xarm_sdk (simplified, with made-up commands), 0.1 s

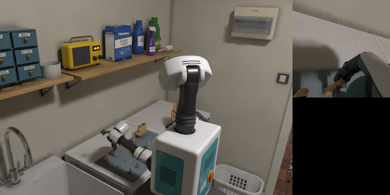R 602 -352 924, 5 1 -100, 79 -62 3, 9, tips 15 33 124, 24 58 126, 7 56 125, -10 42 56, -22 42 51. Base. Camera -276 630 1761, 52 -78 -35, -83 -56 3
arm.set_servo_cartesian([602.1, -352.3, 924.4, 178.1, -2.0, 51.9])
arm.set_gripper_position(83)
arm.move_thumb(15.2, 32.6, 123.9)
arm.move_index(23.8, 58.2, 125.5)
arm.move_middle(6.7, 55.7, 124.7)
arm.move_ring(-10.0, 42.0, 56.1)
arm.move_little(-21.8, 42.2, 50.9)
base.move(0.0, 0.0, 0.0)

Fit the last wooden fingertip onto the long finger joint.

arm.set_servo_cartesian([602.2, -351.2, 922.3, 178.2, -2.0, 51.9])
arm.set_gripper_position(0)
arm.move_thumb(16.1, 41.6, 120.9)
arm.move_index(22.8, 53.2, 123.5)
arm.move_middle(5.7, 52.7, 123.7)
arm.move_ring(-10.1, 42.3, 55.9)
arm.move_little(-21.4, 41.9, 51.2)
base.move(0.1, 0.3, 0.0)
